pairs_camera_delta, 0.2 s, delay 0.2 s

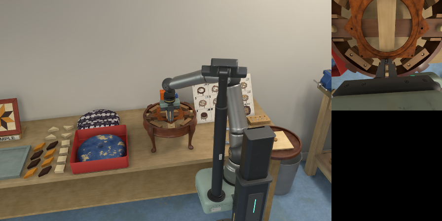R 28 47 1811, 5 85 53, 99 -12 10, 8. Base. Camera 1224, -5 -84 -53

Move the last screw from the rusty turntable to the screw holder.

position x=+3 y=-21 z=-11 grip=-8
